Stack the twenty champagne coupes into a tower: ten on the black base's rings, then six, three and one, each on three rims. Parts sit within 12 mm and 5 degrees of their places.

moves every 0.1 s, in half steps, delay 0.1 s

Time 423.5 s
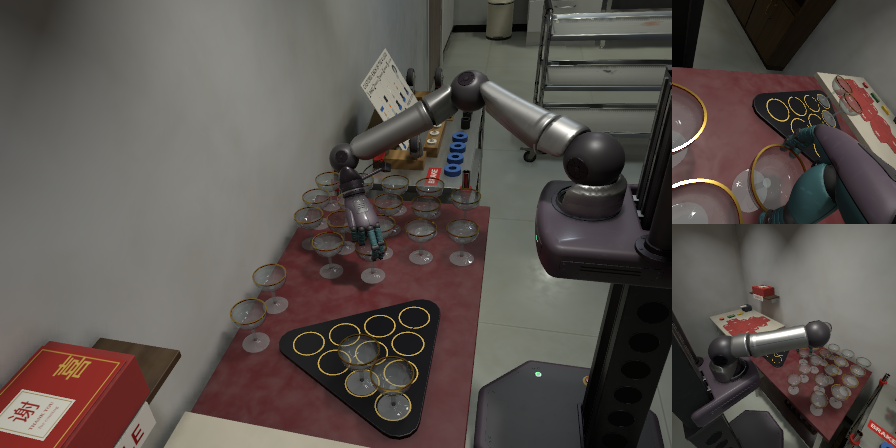C533 R507713547500600500531500405075t515503625i524593626m506593625r490540562l479540556e575627581

R504470484m500490499r500500497l501501498
R507462461500496500500
R512464428500494500500i499490501r500501497l500501498
R517470398500492500500e489474485
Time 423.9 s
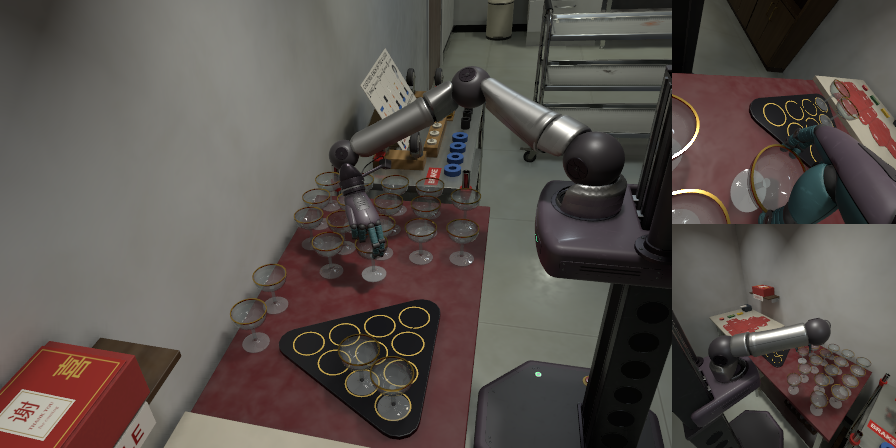C533 R507709544500600500533500405075t515502625i524592625m506592625r491540559l479541554e575625581

R519476378500492500500l500500498e482478481
R520482368500492500500
R523488364500492500500i499489501r499501499l500501498
R523490364500492500500
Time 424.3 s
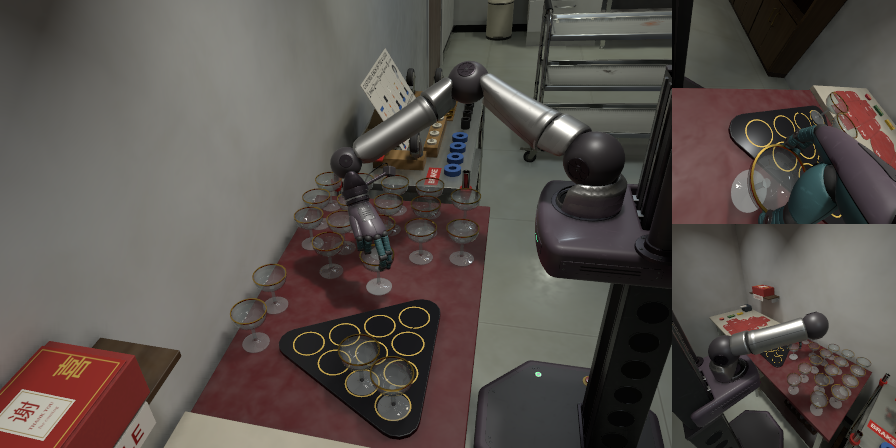C533 R510706525500600500537500407075t515502625i524593626m506592625r491541557l479541552e573621578

R523492364500490500500
R523492364500490500500r500502499
R523494364498492501500
R523496364498492501500e448502447
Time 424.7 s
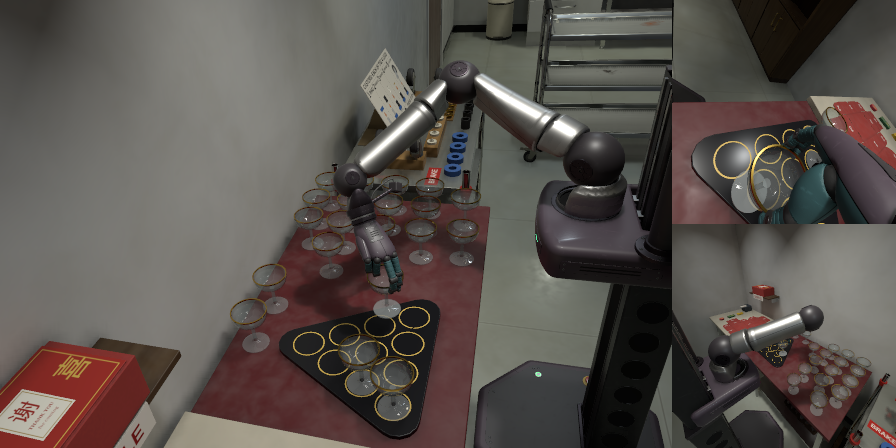C533 R513705502500600501542501409075t515502625i524592626m506592625r490542556l478542551e566617571

R523496364498492501500
R522498367500490500500
R521498370500492500500
R521500377500492500500
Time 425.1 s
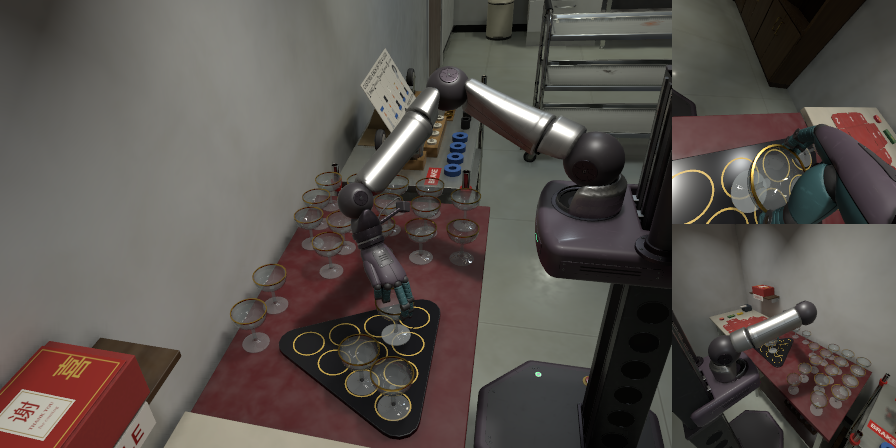C533 R517704480500600501546501411075t515502625i524592626m506592625r490543556l478542550e558617561

R519502397498492501500
R514504425
R511504455498496501500
R506500478
